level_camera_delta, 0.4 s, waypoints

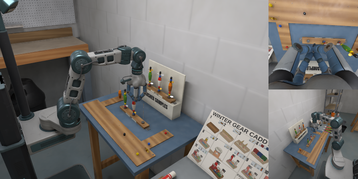R 19 593 997, -1 100 0, 12 0 99, 7, tips 0 -13 158, 13 0 157, 0 14 157, -13 0 157. Base. Camera 784, 0 47 88, 100 -1 0

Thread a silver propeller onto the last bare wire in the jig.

R543481495500505499493t500506497i492500496m500493497r508500496 B500500500
